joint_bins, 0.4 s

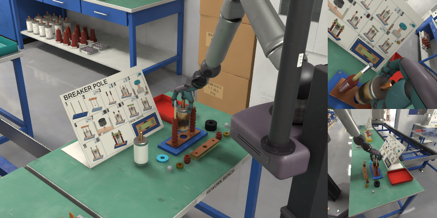R joints -6 52 1 106 -38 -17 22, 563 106 957, 0 0 -100, 91 41 0, 49, tips 15 15 124, 24 78 125, 6 79 125, -9 40 61, -21 40 55. Torso joints 857. Camera -733 795 1756, 80 -37 -48, -42 -91 1

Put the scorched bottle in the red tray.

158 155 166 66 114 177 134 90 128 128 128 128 128 128 128 128 128 128 129 125 127 128 126 128
